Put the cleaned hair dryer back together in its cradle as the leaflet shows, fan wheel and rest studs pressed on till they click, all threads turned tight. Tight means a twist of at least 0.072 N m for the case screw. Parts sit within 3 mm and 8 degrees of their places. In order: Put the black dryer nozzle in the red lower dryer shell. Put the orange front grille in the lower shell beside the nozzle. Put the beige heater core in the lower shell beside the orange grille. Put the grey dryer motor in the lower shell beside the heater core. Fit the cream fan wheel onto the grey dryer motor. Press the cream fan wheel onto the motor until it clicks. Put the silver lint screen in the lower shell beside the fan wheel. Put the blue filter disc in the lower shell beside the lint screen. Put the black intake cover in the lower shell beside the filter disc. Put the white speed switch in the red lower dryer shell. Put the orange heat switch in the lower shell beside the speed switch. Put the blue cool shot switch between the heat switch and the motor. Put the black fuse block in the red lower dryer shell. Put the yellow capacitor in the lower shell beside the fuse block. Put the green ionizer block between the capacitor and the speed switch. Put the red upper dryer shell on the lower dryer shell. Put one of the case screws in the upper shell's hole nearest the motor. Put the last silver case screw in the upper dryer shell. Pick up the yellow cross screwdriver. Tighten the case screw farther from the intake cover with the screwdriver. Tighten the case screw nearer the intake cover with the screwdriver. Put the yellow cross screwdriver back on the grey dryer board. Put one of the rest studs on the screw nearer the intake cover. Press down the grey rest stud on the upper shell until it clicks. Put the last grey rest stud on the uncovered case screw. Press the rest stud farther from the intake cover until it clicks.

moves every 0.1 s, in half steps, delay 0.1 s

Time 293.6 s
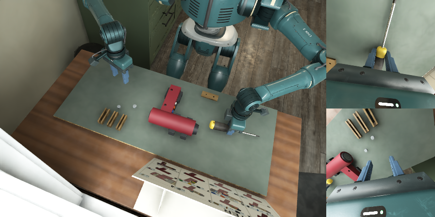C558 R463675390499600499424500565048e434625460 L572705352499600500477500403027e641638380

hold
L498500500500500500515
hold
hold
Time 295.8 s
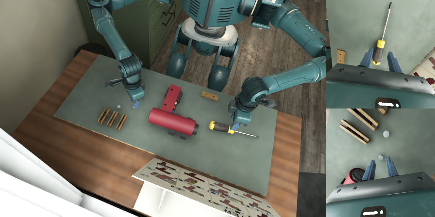C558 R476699377499600499453500588030e443634445 L572691352499600500477500403042e642633380

R498512500
R499526502502500500500
R499532502
R500530500
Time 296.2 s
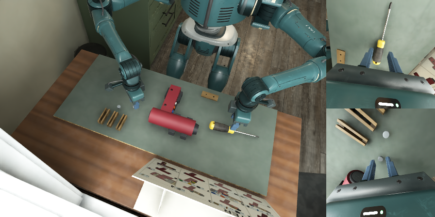C558 R475703377499600500453499588030e443635445 L572691352499600500477500403042e642633380

R500518500
R500506500
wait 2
R500500500500500498482
hold
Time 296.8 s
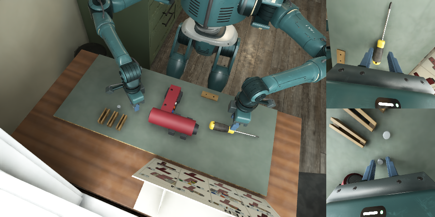C558 R475706377499600500453499588030e443637444 L572691352499600500477500403042e642633380

hold
hold
hold
hold
R500486500500500500497
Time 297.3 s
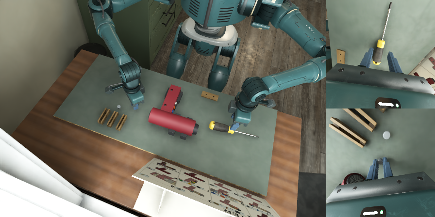C558 R475706377500600500453500588015e443637445 L572691352499600500477500403042e642633380

R504470499
R524456496
R548448494
R572438492
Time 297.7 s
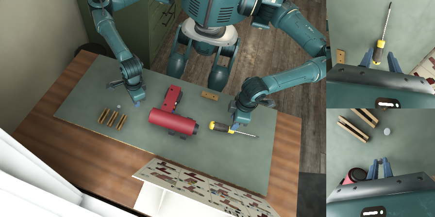C558 R478699377500600500453500588015e443635444 L572691352499600500477500403042e642633380

R584434491
R590436489
R590440489
R578464490
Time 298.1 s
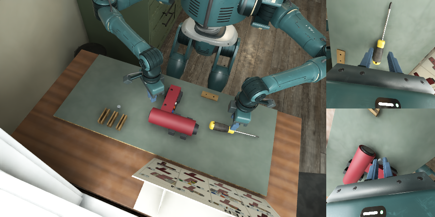C558 R496686375500600499453500588015e450629437 L572691352499600500477500403042e642633380

R562496492
R536524495 L500500500
R514540498
R502542500
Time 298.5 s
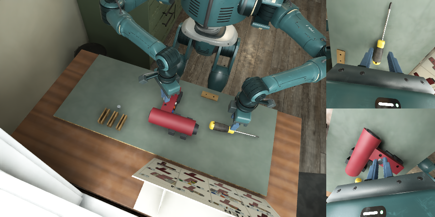C558 R507686373499600500453500588015e458628430 L572691352499600500477500403042e642633380

R500534500500500500500
R498520500
hold
hold
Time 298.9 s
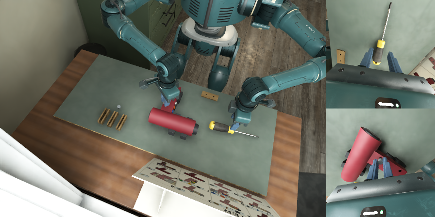C558 R507692373499600500453500588015e458632430 L572691352499600500477500403042e642633380

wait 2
R502500500499500502500
R502500500499500504500
R502506500
R500512500
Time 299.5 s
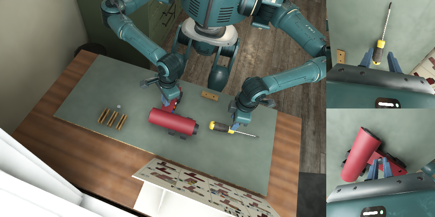C558 R508692373498600499453500588015e458631430 L572691352499600500477500403042e642633380

R498514500
R500512500
R500508500
R500504500
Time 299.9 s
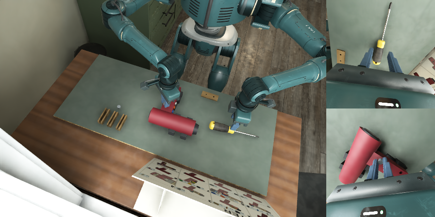C558 R507695373497600499453499588015e458633430 L572691352499600500477500403042e642633380

hold
hold
R500500500500500500509
hold
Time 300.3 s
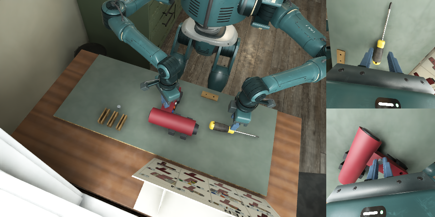C558 R507695373497600499453500588015e458633430 L572691352499600500477500403042e642633380

hold
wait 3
R500490500500500498500
R500482500500500498477
R500486500500500498500
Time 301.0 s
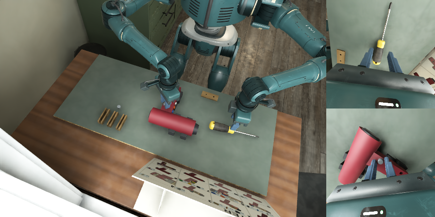C558 R508694373498600499453500588024e458633430 L572691352499600500477500403042e642633380

hold
hold
hold
hold
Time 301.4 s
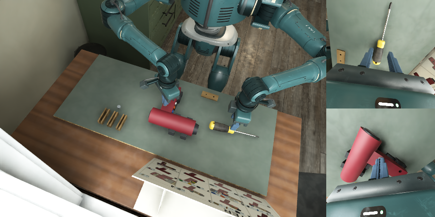C558 R508693373499600499453500588000e458632430 L572691352499600500477500403042e642633380

hold
R500506500e503496497
R500512500
hold
hold
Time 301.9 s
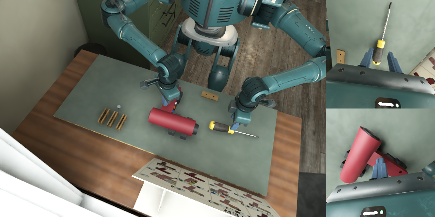C558 R508693373499600499453501588000e458631430 L572691352499600500477500403042e642633380

R498506500502500500500
hold
hold
R500512500
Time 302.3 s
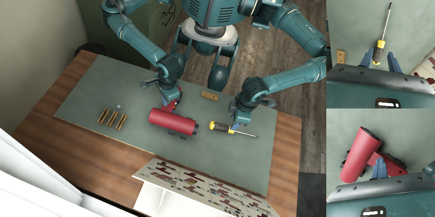C558 R508693373499600499453500588000e458632430 L572691352499600500477500403042e642633380

R500518500
R500526500
R499530502
R498530500
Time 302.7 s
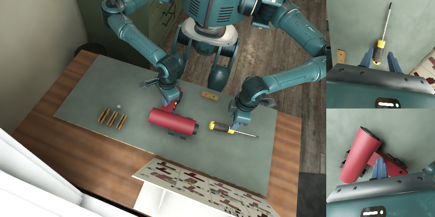C558 R508694373499600499453501588000e458632430 L572691352499600500477500403042e642633380

hold
hold
R500514500
R498496500
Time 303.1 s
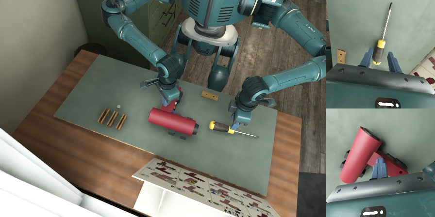C558 R508694373499600499453501588000e458632430 L572691352499600500477500403042e642633380

R492466500
R480440501500500500530
R445458504
R406496505
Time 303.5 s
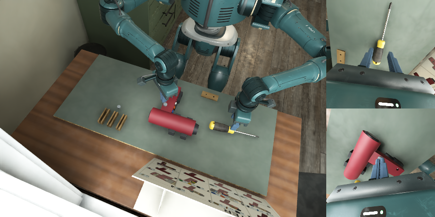C558 R505686373499600499453500588005e457629431 L572691352499600500477500403042e642633380

R382524505
R384528507
R384528507
R387526504
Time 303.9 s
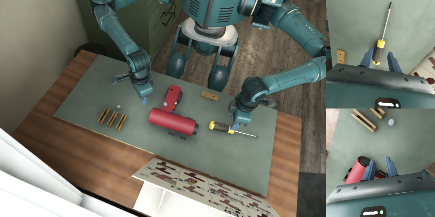C558 R481690375499600500453500588030e447630440 L572691352499600500477500403042e642633380

R394526504
R413526506
R445528504
R475532500
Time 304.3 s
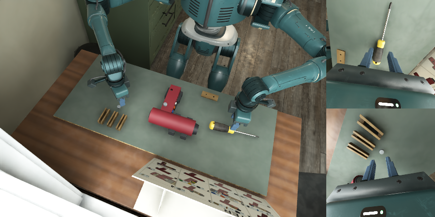C558 R460695376499600500453500588030e440633448 L572691352499600500477500403042e642633380

R494522500
hold
hold
hold
hold
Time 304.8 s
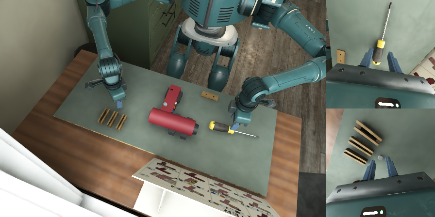C558 R459699376499600500453499588030e440635449 L572691352499600500477500403042e642633380

R500514500
R500528500
R500534500
R500530500498500499500
R502520500
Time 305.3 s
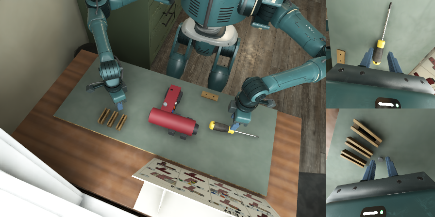C558 R458704376499600500453499588030e440637448 L572691352499600500477500403042e642633380

hold
R500500500
hold
R500500500500500500483
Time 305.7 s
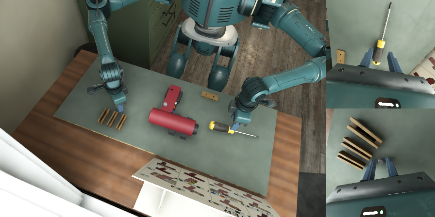C558 R459706376499600499453501588030e440638449 L572691352499600500477500403042e642633380

hold
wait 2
R500500500500500500496
hold
hold
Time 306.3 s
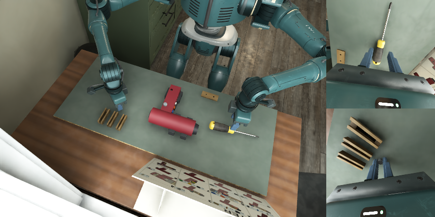C558 R459706376499600499453501588015e440638449 L572691352499600500477500403042e642633380

hold
R500482500e500484498
R504464501
R525452508
R554452517
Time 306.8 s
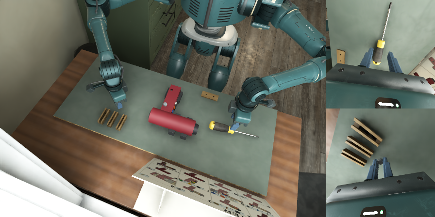C558 R459703376499600499453501588015e440636449 L572691352499600500477500403042e642633380

R585462526
R607474532
R617482536
R619482536502500500500
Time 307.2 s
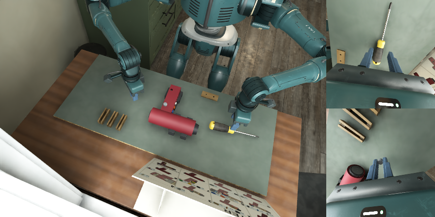C558 R478694382499600499453501588015e440632448 L572691352499600500477500403042e642633380

R617482536
R616482534
R607484532
R592488528e540484461
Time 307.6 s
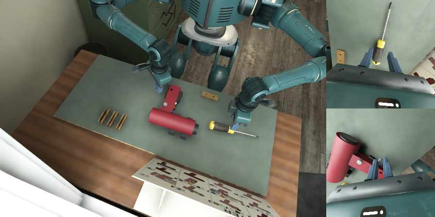C558 R503690389499600499453500588015e446630441 L572691352499600500477500403042e642633380

R561504520e527492475
R530518511e515510486
R509518504e505514495
Re503502497
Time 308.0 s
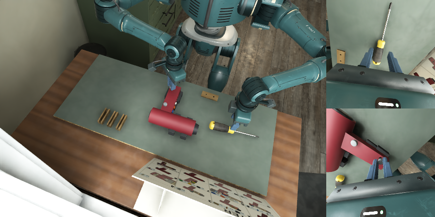C558 R514692393499600500453500588015e452630435 L572691352499600500477500403042e642633380

hold
hold
R500500500
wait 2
R500500500499500502500
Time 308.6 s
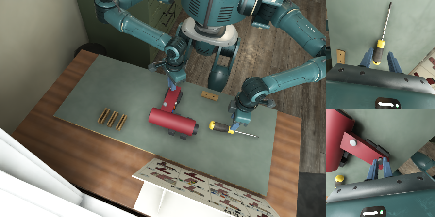C558 R514692393500600499453500588015e452630435 L572691352499600500477500403042e642632380

R500502500499500504500
R502508500
R500512500
R500514500
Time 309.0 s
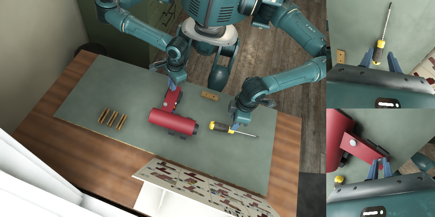C558 R515693393498600499453500588015e453630434 L572691352499600500477500403042e642632380

R500512500
R500508500
hold
hold
